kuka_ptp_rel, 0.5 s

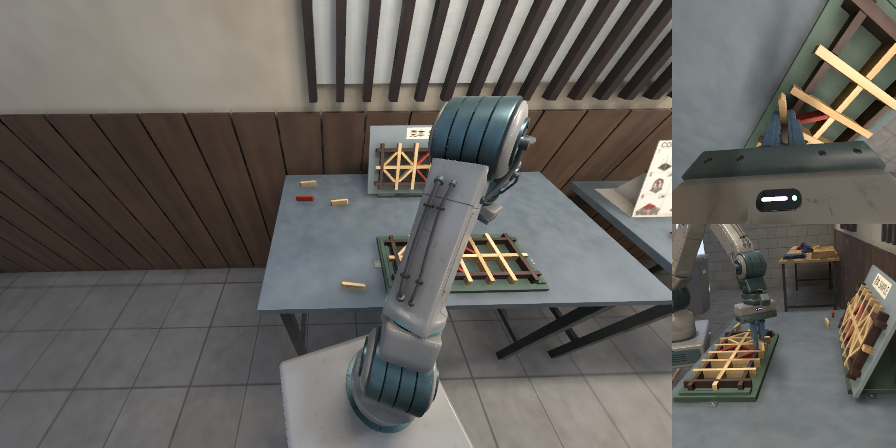R joints 34 28 -26 101 15 54 4, 362 -403 78, 1 0 -100, -94 -35 -1, 9. Torso joints 450. Base. Camera 0 127 622, 66 -19 -73, -28 -96 0

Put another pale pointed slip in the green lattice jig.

PTP_REL {A1 8.71, A2 1.53, A3 1.30, A4 -1.10, A5 -0.26, A6 -0.56, A7 -15.26}
GRIP(0.0)
